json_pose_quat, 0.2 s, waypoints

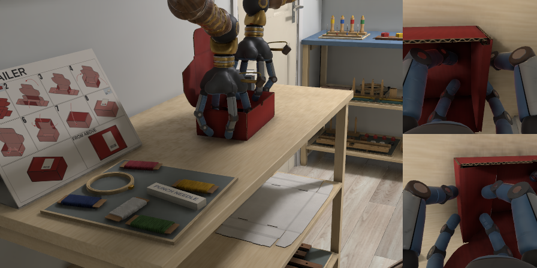R 573 -130 72, -2 22 -98, 66 74 16, 61, tips 0 -40 179, 40 1 179, 1 40 179, -40 0 178. L 560 77 23, 0 8 -100, -75 66 6, 60, tips 0 40 179, 40 -1 179, 1 -40 179, -39 0 179. Base. Camera -83 1254 485, 49 -81 -33, -86 -51 -5
{"right": {"position": [0.573, -0.130, 0.072], "rotation": [0.046, -0.348, -0.931, -0.101], "gripper": 0.061, "thumb": [0.000, -0.040, 0.179], "index": [0.040, 0.001, 0.179], "middle": [0.001, 0.040, 0.179], "ring": [-0.040, 0.000, 0.178]}, "left": {"position": [0.560, 0.077, 0.023], "rotation": [0.017, -0.410, 0.911, 0.039], "gripper": 0.060, "thumb": [0.000, 0.040, 0.179], "index": [0.040, -0.001, 0.179], "middle": [0.001, -0.040, 0.179], "ring": [-0.039, 0.000, 0.179]}, "base": [0.000, 0.000, 0.000]}

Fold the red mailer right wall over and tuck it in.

{"right": {"position": [0.573, -0.130, 0.060], "rotation": [0.019, -0.349, -0.936, -0.045], "thumb": [0.000, -0.041, 0.179], "index": [0.040, 0.000, 0.179], "middle": [0.000, 0.040, 0.179]}, "left": {"position": [0.559, 0.078, 0.015], "rotation": [0.020, -0.412, 0.910, 0.049], "gripper": 0.062, "thumb": [0.000, 0.039, 0.179], "index": [0.049, -0.008, 0.182], "middle": [0.000, -0.042, 0.181], "ring": [-0.039, 0.000, 0.178]}}
